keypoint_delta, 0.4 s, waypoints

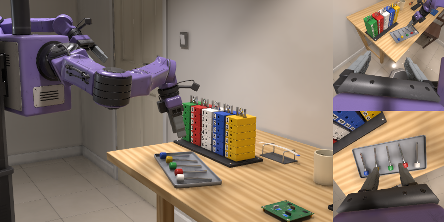R 40 348 1422, 24 97 6, 23 0 -97, 54. L -278 143 1776, 69 66 -31, -42 2 -91, 94. Camera 484, 0 19 98, 100 0 0

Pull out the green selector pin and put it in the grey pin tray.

R503495501499501499499501499 L500500500
